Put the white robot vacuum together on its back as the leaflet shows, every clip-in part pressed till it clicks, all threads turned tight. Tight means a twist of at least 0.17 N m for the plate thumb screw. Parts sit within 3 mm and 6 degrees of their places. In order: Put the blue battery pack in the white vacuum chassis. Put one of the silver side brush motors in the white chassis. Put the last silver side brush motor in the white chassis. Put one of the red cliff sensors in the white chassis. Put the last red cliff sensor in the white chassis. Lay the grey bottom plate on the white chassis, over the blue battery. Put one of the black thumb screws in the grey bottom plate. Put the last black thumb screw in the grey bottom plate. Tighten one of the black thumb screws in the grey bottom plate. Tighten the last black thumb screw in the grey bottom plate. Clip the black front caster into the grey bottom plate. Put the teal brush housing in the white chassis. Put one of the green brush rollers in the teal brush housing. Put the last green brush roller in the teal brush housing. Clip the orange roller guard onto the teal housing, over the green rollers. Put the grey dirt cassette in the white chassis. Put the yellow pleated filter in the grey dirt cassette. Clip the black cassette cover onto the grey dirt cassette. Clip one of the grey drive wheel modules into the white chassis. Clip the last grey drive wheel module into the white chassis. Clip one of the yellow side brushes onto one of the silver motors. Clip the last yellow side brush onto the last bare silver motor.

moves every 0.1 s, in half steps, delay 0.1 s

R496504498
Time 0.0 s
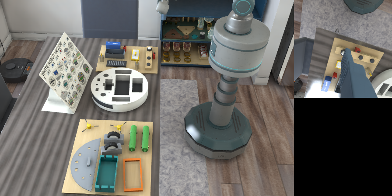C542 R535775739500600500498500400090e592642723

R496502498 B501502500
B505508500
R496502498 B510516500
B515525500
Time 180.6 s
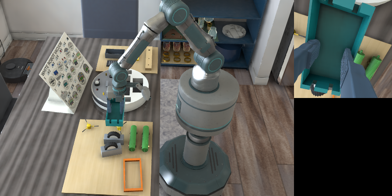C542 R474809565500600500600500499046e532679593

R506502635
R504502634
R504502634503498499500
R503504636
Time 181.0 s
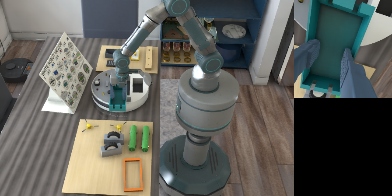C542 R476809592500600500600500500046e534675606

R504508634
R503514627502500501500
R502520615
R499526583
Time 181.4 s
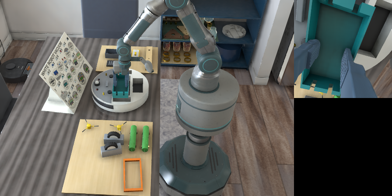C542 R478810615500600500600500501046e535675615

R496528547503500499500
R494520517
hold
hold
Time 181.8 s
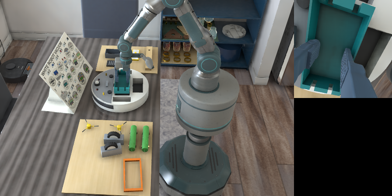C542 R478814627500600500600500501046e532677621

hold
hold
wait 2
R498500499
hold
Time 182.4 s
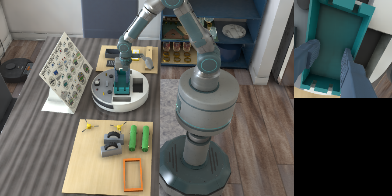C542 R478814627500600500600500501046e532677621

hold
hold
R498510499
R500516500
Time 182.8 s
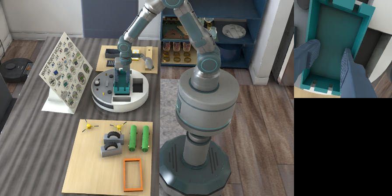C542 R478814627500600501600500501046e532677620

R500522500
R498524499
R498532499
R496538500
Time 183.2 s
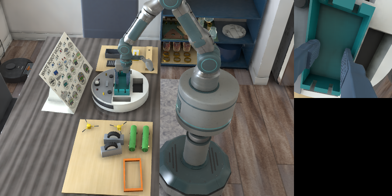C542 R479818626500600501600500501046e530678621

R497540501
R497540501
R498532499
R498524499
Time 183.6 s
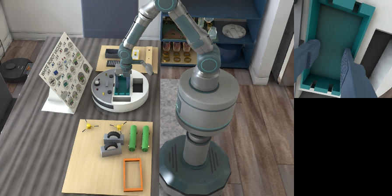C542 R479827627500600500600500501046e523683621

hold
R498506499
hold
hold
hold
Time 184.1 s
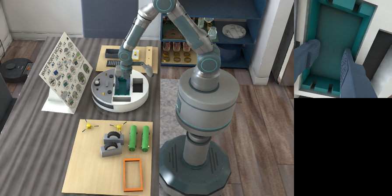C542 R479828626500600500600500501046e522683621

R494502499500500500490
R492502498
hold
hold
hold
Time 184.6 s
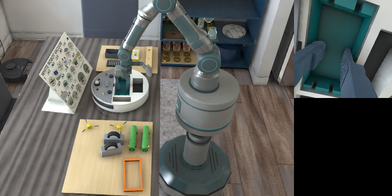C542 R478828626500600500600500501036e522684621

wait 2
R497488501
R497468501
R498446499
R499436493501500498505
R502442472
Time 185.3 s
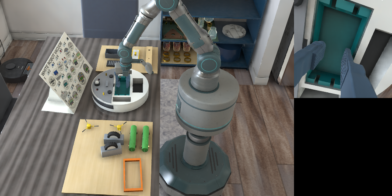C542 R478820626500600500600500501036e529678620

R507458446
R516478413500502496500
R522492387499502493500
R524504372500502491500
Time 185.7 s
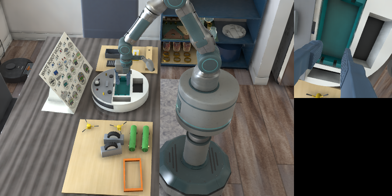C542 R480812617501600501600499500041e534675615

R525510370499502493500
R525514370497502492500
R525516370
R523516370496502494500
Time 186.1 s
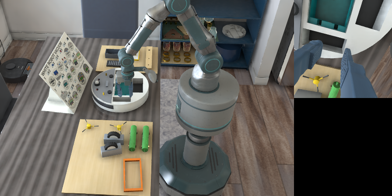C542 R485813591506600502600494499041e534676603

R525516370497502492500
R525518370497502492500
R524522372497500492500
R523526378496500494500
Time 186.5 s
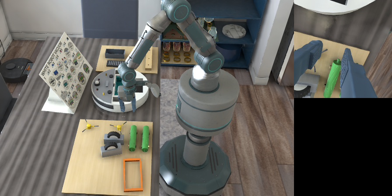C542 R490815565510599501599490498041e533679590

R519530392496502494500
R513532424
R507530457
R501522483496500498500
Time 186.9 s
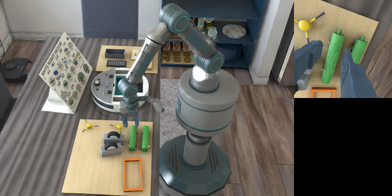C542 R495821543514599501599486497041e531685577

R498510495
hold
hold
hold
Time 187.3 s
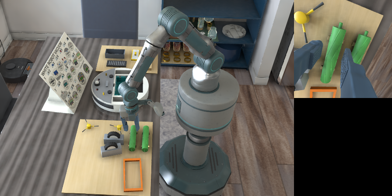C542 R495823541515599500599485497041e530687576

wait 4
R499516502
R502528501
R502538501
R498540499
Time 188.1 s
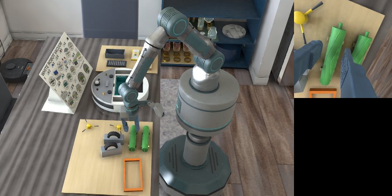C542 R496826541515599500599485497041e528689574

R496534500
R493524501
hold
R495506502
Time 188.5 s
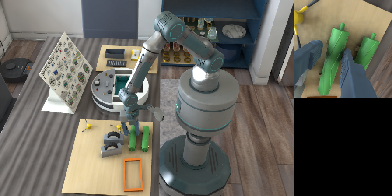C542 R495832541515599500599485497041e526692573

R497504501
R497504501500500500477
hold
hold
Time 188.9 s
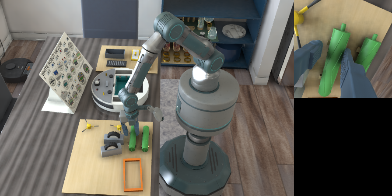C542 R495832541515599500599485497041e526692573

hold
hold
hold
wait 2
R499488502
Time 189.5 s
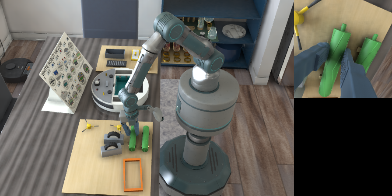C542 R495832541514599500599486497028e526692573

R499472502
R497444501
R497426501500502500500
R494424508500510500500
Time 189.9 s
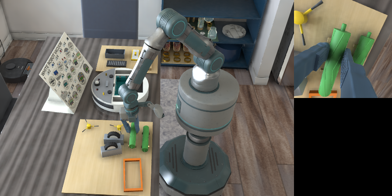C542 R495822541514599499599486497028e531686576

R492436523501524498500
R485454546499552497500
R479468570498580499500
R474484585500598500500
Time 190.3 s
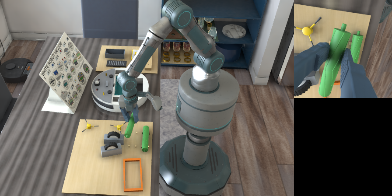C542 R493812547514599496595485472028e535681582

R473492591501602498500
R471498590501604498500
R471500590502606501500
R471502590502606501500
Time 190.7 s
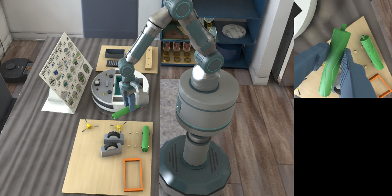C542 R488810567507599486544484412028e536675597

R472502593502604501500
R472502595502604501500
R472502595503604499500
R470502594503606499500
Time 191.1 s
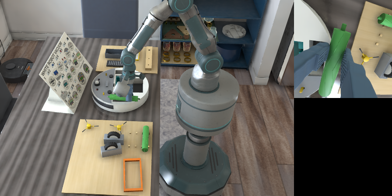C542 R483810586497599484473484405028e538673606

R470502594502606501500
R470502594502606501500
R472504595503604499500
R472510593503600499500
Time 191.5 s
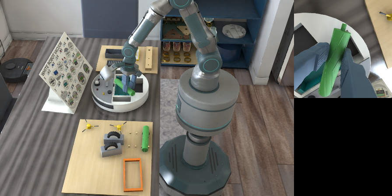C542 R478810605488599490415484449028e539673614

R474516585504592500500
R480524561504568500500
R487526538504542500500
R492520516503518499500
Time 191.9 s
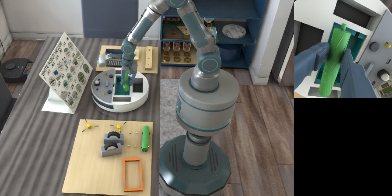C542 R474813618485599497401485494028e536674617

R496510505502506501500
hold
hold
hold
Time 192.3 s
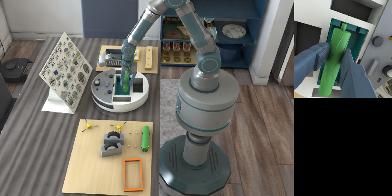C542 R474814619485599498401485499028e534675618

hold
R496508500
R494516499
R494522499
R496524498
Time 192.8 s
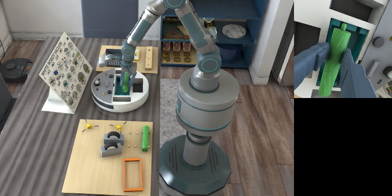C542 R474816619485599498401485499028e533676618

R498524499
R498524499
R497518501
R497510501
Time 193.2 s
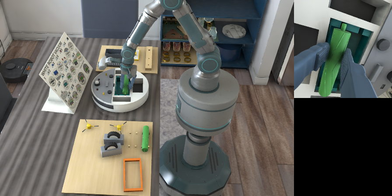C542 R474821619485599498401485498028e529678618

hold
hold
R498502499500500500510
R496502500500500500507
hold
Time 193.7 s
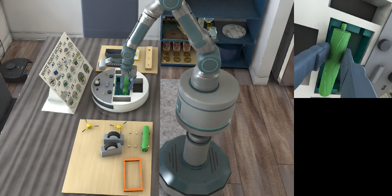C542 R473820619484599498401484499033e529678618

R500506500
hold
hold
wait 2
R497492497
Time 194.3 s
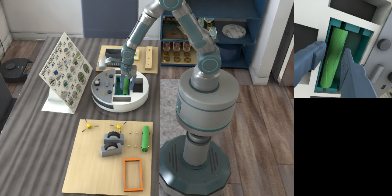C542 R474820619485599499401485499035e529678618

R501478489500500500506
R511468461
R523470431
R532480402500502500500
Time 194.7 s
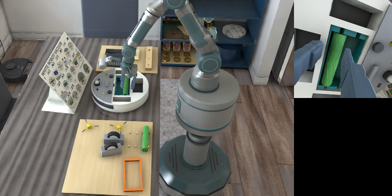C542 R476815612485599499401485499041e535674614

R536492384
R540504375
R541508373500502500500
R543512374
